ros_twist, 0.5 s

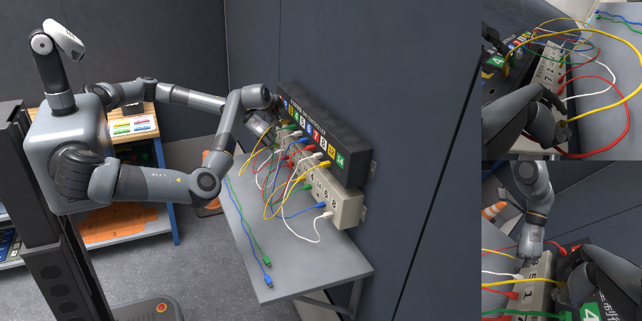R 709 115 279, 51 0 -86, 32 93 19, 13, tips 17 26 124, 25 66 125, 6 43 74, -13 40 66. L 710 214 119, 50 0 -86, -33 93 -19, 12, tips 16 -26 123, 25 -67 125, 6 -44 75, -13 -41 66. Base. Camera 275 -961 870, 21 81 -55, 96 -28 -4

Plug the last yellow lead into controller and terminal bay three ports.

right_twist: {linear: {x: 0.000, y: -0.002, z: -0.001}, angular: {x: 0.00, y: 0.00, z: 0.00}}
right_gripper: {position: 0.004}
right_thumb: {thumb_x: 0.001, thumb_y: 0.013, thumb_z: 0.000}
right_index: {index_x: -0.001, index_y: -0.012, index_z: 0.000}
right_middle: {middle_x: 0.000, middle_y: 0.000, middle_z: 0.000}
right_ring: {ring_x: 0.000, ring_y: 0.000, ring_z: 0.000}
left_twist: {linear: {x: 0.000, y: 0.000, z: 0.000}, angular: {x: 0.00, y: 0.00, z: 0.00}}
left_gripper: {position: 0.006}
left_thumb: {thumb_x: 0.002, thumb_y: -0.008, thumb_z: 0.000}
left_index: {index_x: -0.001, index_y: 0.008, index_z: 0.000}
left_middle: {middle_x: 0.000, middle_y: 0.000, middle_z: 0.000}
left_ring: {ring_x: 0.000, ring_y: 0.000, ring_z: 0.000}
cmd_vel: {linear: {x: 0.000, y: 0.000}, angular: {z: 0.000}}
